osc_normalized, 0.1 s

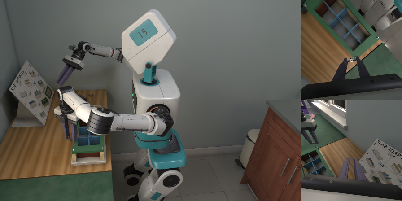R 551 -247 287, 54 54 -64, 71 -71 0, 18. L 465 103 157, 0 -1 -100, -83 55 0, 35. Base. Camera 291 1126 1004, -17 -84 -52, -98 16 7

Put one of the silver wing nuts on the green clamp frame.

[0.000, 0.000, 0.000, 0.000, 0.000, 0.000, 0.72, -0.013, 0.025, -0.028, 0.002, -0.001, -0.036, 0.99, 0.000, 0.000, 0.000]
